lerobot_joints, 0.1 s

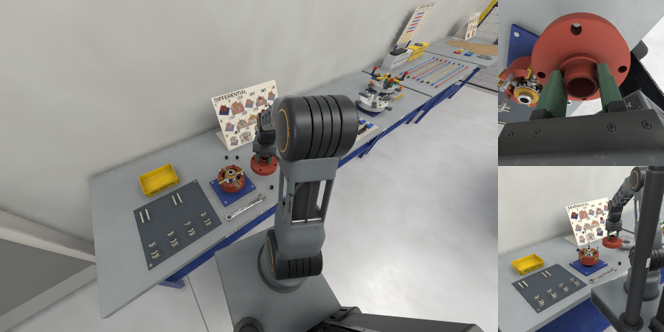R joints 17 14 117 0 49 22, 435 -116 1023, 1 -1 -100, -63 -78 0, 40. Torso joints 541. Base. Camera 12 136 1564, 58 -25 -77, -39 -92 0
{"j1.pos": 17.0, "j2.pos": 13.6, "j3.pos": 116.5, "j4.pos": -0.3, "j5.pos": 49.2, "j6.pos": 21.8, "grip.pos": 42, "t1.pos": 541.3, "forward.pos": 0.0, "left.pos": 0.0, "turn_left.pos": 0.0}

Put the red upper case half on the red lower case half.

{"j1.pos": 13.3, "j2.pos": 6.7, "j3.pos": 122.0, "j4.pos": -0.2, "j5.pos": 51.2, "j6.pos": 23.0, "grip.pos": 0, "t1.pos": 541.8, "forward.pos": 0.0, "left.pos": 0.0, "turn_left.pos": 0.0}
